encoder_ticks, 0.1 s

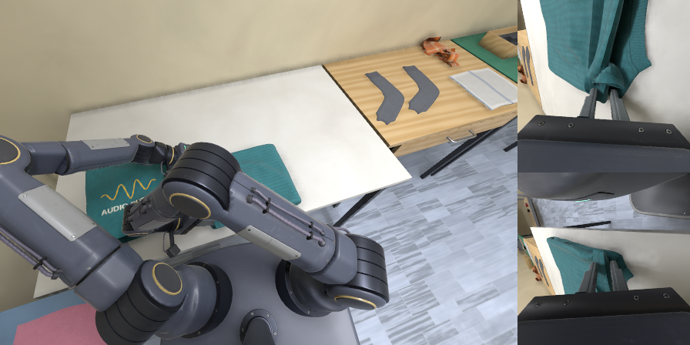R joints -66 76 1 79 -30 86 74, 273 109 35, 13 -69 -71, -13 70 -71, 22. L joints 32 47 24 100 15 35 -18, 496 143 35, 13 -70 -70, -13 69 -71, 22. Torso joints 491. Base. Camera 40 -6 689, 51 -7 -86, -13 -99 0
1301,2916,2064,2952,1709,3028,2894,22,2412,2586,2320,3183,2214,2450,1842,22,491,0,0,2048

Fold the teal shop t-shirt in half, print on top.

1297,2916,2066,2936,1712,3043,2890,22,2420,2574,2321,3185,2215,2462,1840,22,491,0,0,2048
